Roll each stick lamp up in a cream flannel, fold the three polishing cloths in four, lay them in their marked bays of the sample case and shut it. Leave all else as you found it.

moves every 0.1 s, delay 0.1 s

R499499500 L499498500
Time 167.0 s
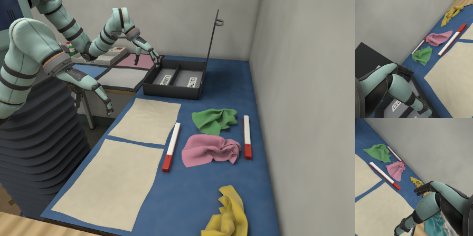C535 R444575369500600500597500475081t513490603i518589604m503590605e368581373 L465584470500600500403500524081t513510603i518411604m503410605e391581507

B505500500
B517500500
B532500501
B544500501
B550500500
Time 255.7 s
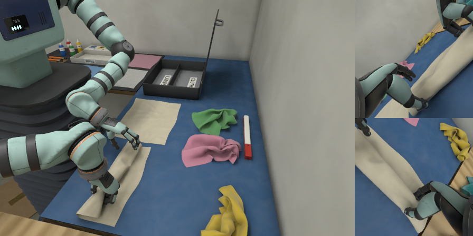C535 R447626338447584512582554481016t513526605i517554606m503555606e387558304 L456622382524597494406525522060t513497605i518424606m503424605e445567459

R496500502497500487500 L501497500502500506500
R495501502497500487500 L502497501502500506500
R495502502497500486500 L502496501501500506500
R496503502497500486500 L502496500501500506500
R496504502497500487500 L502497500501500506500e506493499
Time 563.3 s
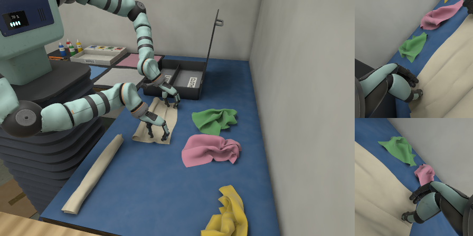C535 R482628403502600499597498477033t512513605i518559605m503559606e406574354 L492629459504600499402504521016t513474604i518444606m504446606e450539520

R503498499t501502500i500504500m500505500 Lt500515502
R503499499i500504500 Lm499500500
R503499499t500498500i500504500m500504500
R502499499i500504500m500504500 Lt499515503
R501499498
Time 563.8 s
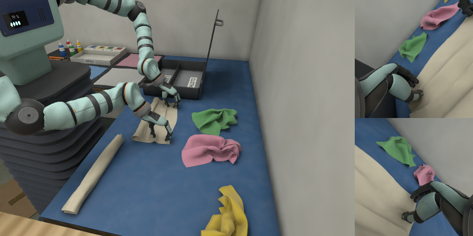C535 R484628402502600499597498477038t512514605i518564605m503564606e408573355 L492629459504600499402504521016t513475604i518446606m503446606e450539520

Lt499516502
hold
hold
R499498501 L495501501500500501500t500519501i500497500m500498500
R499498501500500501500 L495499501t500519501i500498500
L496498501500500501500t500521500i500495500m500495500
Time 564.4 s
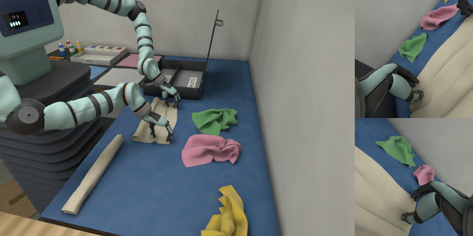C535 R484628402502600499597498477041t512513605i518566605m503567606e408573355 L492629459503600499402503521019t512477605i518446606m503445606e450539520

R498498501 L497497500501500501500t500512499i500499500m500498500
Lt500510498i500495500m500495500
L498498499t500510498i500503499m500502499
R499499499 L499499499t500497500i500508499m500506499
R499500499 L499499498500500501500t500490501i500511498
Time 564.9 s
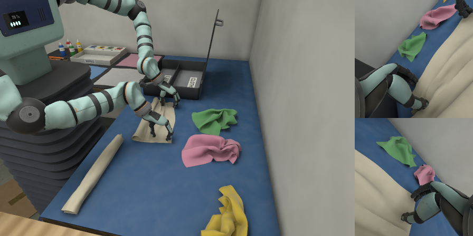C535 R484628403501600499597499477041t512513605i518566605m503567606e408573356 L490628459502600500402502521045t513498604i518441606m503441605e451538520

L499500498t501485501i500510498m501506499
R499500500 L499500499t500490500i500505499
L499501500t500497499i500483501m500490500
L499502500t500499499m500489501
R499499499 L499502499t500499499i500484501
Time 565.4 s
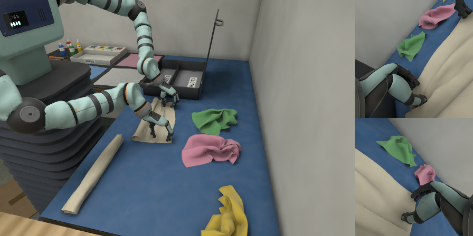C535 R484629403501600499597499477041t512513605i518566605m503567606e408573356 L490629459501600500402501521027t513488605i518450604m504447604e451539519

Lt499498500m500493501
Li500495500m500496500
R500499500 Li500495501
Lt500498500
Li500499500
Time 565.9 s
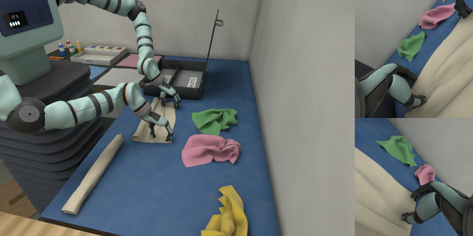C535 R484629403501600499597499477041t512513605i518566605m503567606e408573356 L490629459500600500402500521041t512488604i518434605m504435605e451539519

R499500500 L499501500i500501500
R499501500 Lt500497500i500502500
R499502499 L499500500
Lt500497500
R499501499t501501499i500499500m500498500 Lt500497500i500501500m500501500
Ri500498500m500497500 Lt500496500i500503500
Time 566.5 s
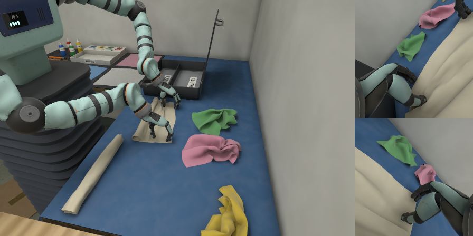C535 R484629403501600499597499477041t512513605i518566605m503567605e408573356 L490629459500600500402500521041t513488604i518434606m504434605e451539519

R498501500t501503500i500499500m500498500 L499500500t501492499i500506499m500502499
Rt500503500i500499500m500499500 L498500500t501486498i500508498m500504499
R497500500t500508499i500496499m500497499 L498500500t501485497i500508498m500505499
R497500500t501513498i500492499m500495499 L498500500t501486498i500506499
R497501500t501514498i500491499m500494499 L498500500t501490499i500505500m500504500
Rt501512498i500493499m500495499 Li500504500m500504500
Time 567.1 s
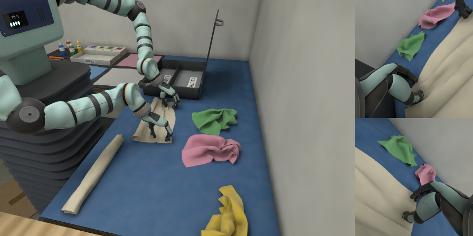C535 R483629403501600499597499477033t512518604i518562605m503565605e408573356 L490630459500600500402500521021t513475602i518443604m504440604e450539520

R497500499t501509498i500494499m500494499 L496500500t500497500i500505500
R496500500t501507498i500495499m500494499 Lt499499500m500503500
Ri500495499m500494500 L496501500t499501501i500504500
R497500500t500503499 L495501500t499502501i500503500
R497500500t500503500i500496500m500497500 Lt499507502i500498500m500499501
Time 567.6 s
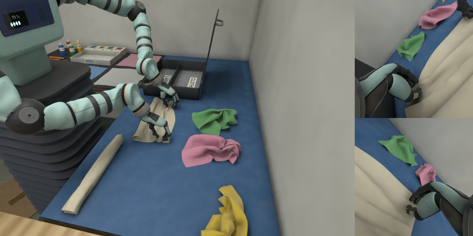C535 R483630403501600499597499477012t514532601i518554604m503558604e407574356 L489629459501600500402501521014t513470603i518444605m504444604e450539520

R496501500m500496500 L495501500i500501500m500500501
Rt500503500i500497500m500495500 L495501500t500504501i500501500m500499501
R497500499i500497499 L495501500t500500501
R496501499m501495499 Lt501494499i500506499m500501500
Rt499499501i500499500 Lt501489497i500510498m500503499
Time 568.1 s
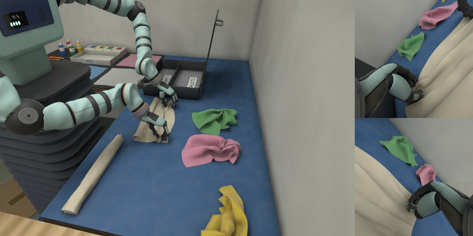C535 R482630404501600499597499477005t514535601i518549603m503556605e407574356 L488629459501600500402501521020t513475604i518440606m504443605e450539521

Rt499496502i500502501m500497500 Lt501489497m500504499
R498500500t499495502i500503502m500498501 Lt500494498i500509498
Rt499495502 Lt500501500i500505499m500501500
Lt499504501i500503499
Li500502500
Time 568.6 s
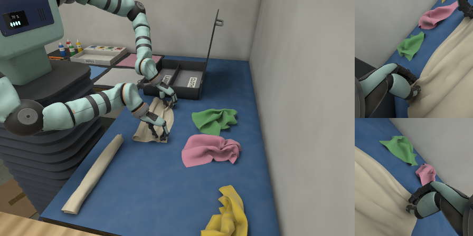C535 R482629404501600499597499477009t513531603i518550604m503555605e406574356 L488629459501600500402501521006t514465602i518445605m504447604e450540521

L497501500t500503502
Rt500498500 Lt500503501i500501500m500499500
Li500502500
hold
Rt500498501 Lt500497499i500505499m500502500
Ri500502500 Lt501492498i500508498m500503499
L497500500t501490497i500509497m500504499
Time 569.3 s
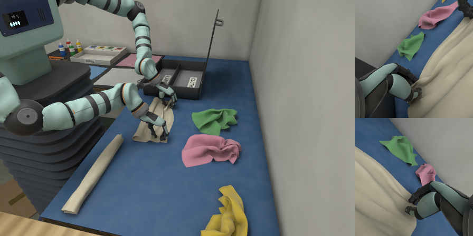C535 R482629404501600499597499477011t513529604i518551605m504555605e406574356 L488629459501600500402501521011t513469603i518445605m504447605e449540521

L497500500
Rt500498500 L498500500500500500500t500495498
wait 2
Li499504500m500502500
hold
Lt500496499i499505499
L499499500t501495498m500502499
Li500505498m500502499
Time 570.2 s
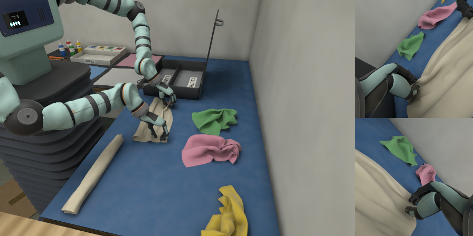C535 R482629404501600499597499477012t513529604i518552605m504555605e406574356 L488629459501600500402501521000t513463602i517450604m504450604e449540521

Lt501494498
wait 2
R499497499
R499495499501500500500t500498501i500501501m500499500
R499494500t500495501i500503501m500502500
R499494500i500504500 Lm500502500
R498495499t500492500i500506500m500506500
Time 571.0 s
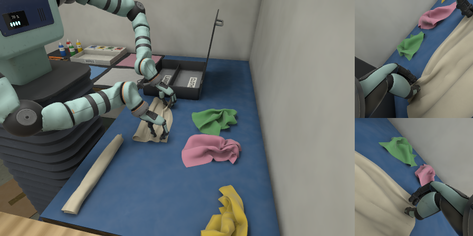C535 R482628404501600500597499477016t513526604i518554606m504555605e406574355 L488629459501600500402501521000t513463602i518450604m504450604e449540521

R498497499t500497500i500502500m500501500 Li500506498
R498498500t500494500i500506500m500505500
R497498500500500499500t500498500i500502500m500501500
Rt500494500i500506500m500506500
R498499500
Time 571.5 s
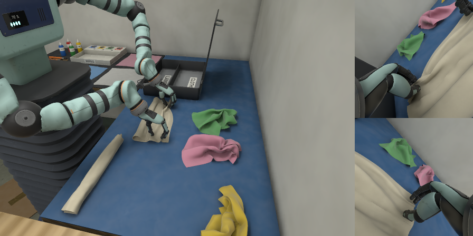C535 R481627404502600500597498477028t512519605i518560605m504560605e405575355 L488629459501600500402501521000t514463602i518451604m504451604e449540521

hold
hold
hold
hold
R502498499500499500500i500499500m500499500
R506498499500498500500t500501500i500498500m500498500
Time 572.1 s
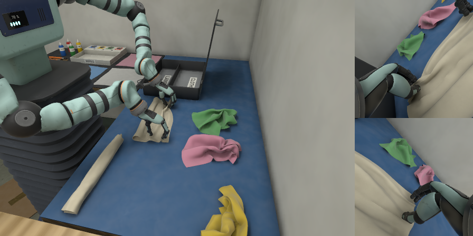C535 R481627404502600500597498478036t512515605i518564605m504564605e405575355 L488629459501600500402501521000t514463602i518451604m504451604e449540521

R507498498500497500500
R506498499
R503500499500499499500
R500502499
R499503499
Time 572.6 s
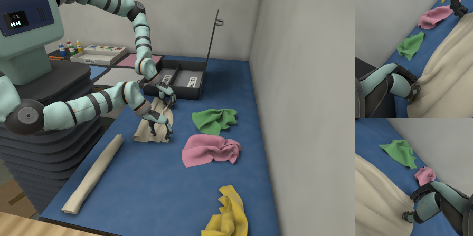C535 R484627403502600500598498481033t512516605i518562605m504562605e408573355 L488629459501600500402501521000t514463602i518451604m504451604e449540521

R499503500
hold
R499500499
R499499499
hold
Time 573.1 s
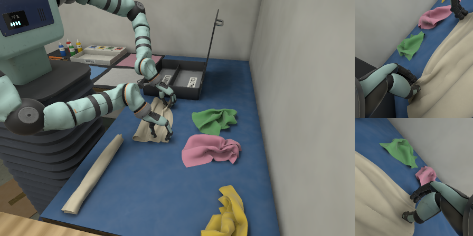C535 R484629403502600500598498481033t512516605i518562605m504562605e408573355 L488629459501600500402501521000t514463602i518451604m504451604e449540521

hold
R499499500
R499500500
hold
R499499499
R499500499t501501500
Rt501502500i500499500m500499500
Rt501505500i500497500
R499500499t501510498i500493499m500497499
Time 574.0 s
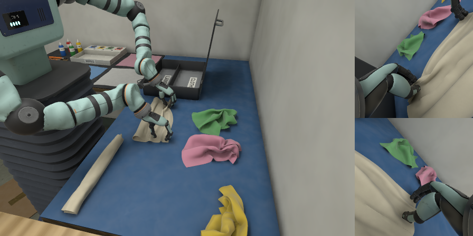C535 R484629404502600500598498481033t512516604i518562605m504562605e408573355 L488629459501600500402501521000t514463602i518451604m504451604e449540521

R499501499t501514497i500491498m500496499
Rt501514497m500495499
R500500499t501510498
Ri500498500m500497500
Rt500501500
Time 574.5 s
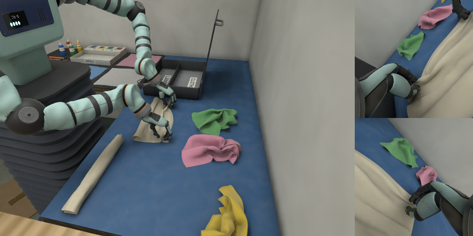C535 R484630403502600500598498481012t514530602i518552603m504557604e408573355 L488629459501600500402501521000t514463602i518451604m504451604e449540521

R498500500t500498501i500501501
Rt499490502i500506501m500502501
Rt499492502i500505501m500501501
Rt499493502i500505501
R499501499t499496502i500501501m500499501
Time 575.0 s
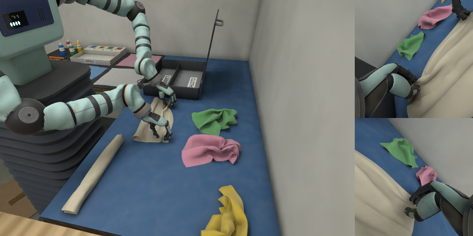C535 R484629404503600500598497481018t513526603i518556605m503557605e408573355 L488629459501600500402501521000t514463602i518451604m504451604e449540521

Rt500500501m500500501
R499500499t500506499i500496499m500498500
Rt501510497i500493498m500496499
Rt501510497i500493498
Rt501508498i500495499m500496499
Rt500503499m500496499
Rt499500500
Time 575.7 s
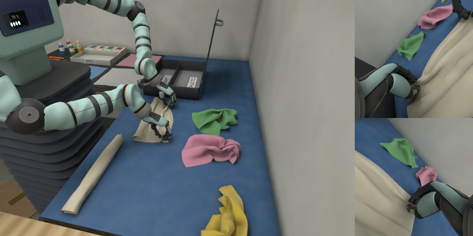C535 R484630403503600500598497481004t514535601i518549603m503555605e408573355 L488629459501600500402501521000t514463602i518451604m504451604e449540521

Rt499498501i500501501
Rt499496502i500502501m500499500
Rt500495502i500503501
Rt499492502i500504501m500501501
Ri500503501m500500501
Rt500495502m500501501
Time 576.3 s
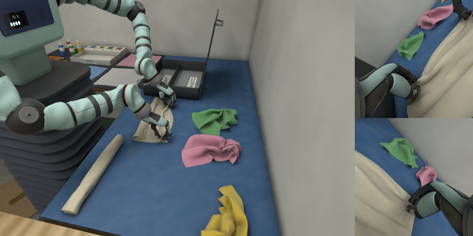C535 R484630403502600500598498481008t513531603i518551604m503554604e408573355 L488629459501600500402501521000t514463602i518451604m504451604e449540521

Ri500502501
Rt500503500i500498500m500499500
Rt501508497i500494498m500497499
Rt501511496i500492497m500496498
R499499499m500496499
hold
